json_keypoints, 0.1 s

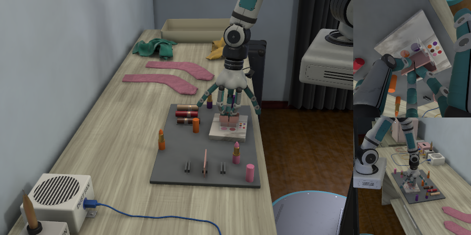R 372 231 851, 3 16 -99, -28 95 15, 13, tips 0 -16 146, 98 -32 140, 9 11 147, -9 11 147, -99 -32 140. Camera 0 1263 1435, 42 -77 -48, -89 -46 -3
{"arm": {"points": [368.6, 211.4, 969.1, 376.6, 215.1, 848.3, 367.4, 246.7, 853.2], "thumb": [0.0, -15.5, 146.4], "index": [98.2, -31.9, 140.2], "middle": [9.4, 10.7, 147.1], "ring": [-8.9, 11.0, 146.7], "little": [-99.1, -32.2, 139.8]}}

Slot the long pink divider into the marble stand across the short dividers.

{"arm": {"points": [368.2, 211.9, 971.2, 376.2, 215.4, 850.3, 366.9, 247.2, 855.3], "thumb": [0.0, -14.9, 146.4], "index": [109.1, -35.9, 132.2], "middle": [8.4, 11.7, 147.1], "ring": [-8.9, 12.0, 146.8], "little": [-111.1, -36.2, 130.8]}}
